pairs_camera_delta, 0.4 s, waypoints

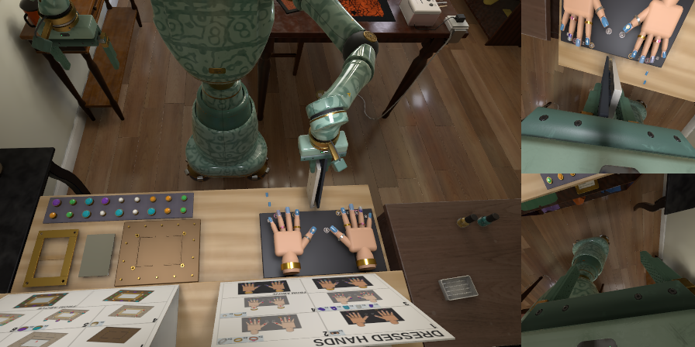R -428 -277 745, -4 42 91, -100 4 -6, 110. L 159 -17 803, 9 52 85, -99 11 4, 25. Base. Camera 1682, 5 -47 -88

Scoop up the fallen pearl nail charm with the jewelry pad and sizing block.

R: position x=+0 y=+0 z=+0 rotation rx=-0.3 ry=+0.0 rz=+0.0 | L: position x=-1 y=-9 z=+6 rotation rx=-2.3 ry=+1.4 rz=-0.4 grip=-4 | base forward=+0 left=+0 turn_left=+0.0
